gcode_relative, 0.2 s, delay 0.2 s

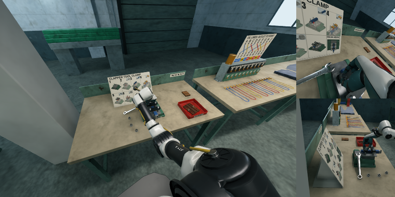R 588 -381 992, 17 8 -98, 44 -90 0, 6, tips 14 31 124, 16 60 125, 6 45 63, -10 42 56, -22 42 51. Base. Camera 63 -50 1568, 65 -41 -65, -53 -85 0

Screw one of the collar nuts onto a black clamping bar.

G91 G1 X0.6 Y0.6 Z0.3 A-0.4 B-0.8 C-16.6 S0.0
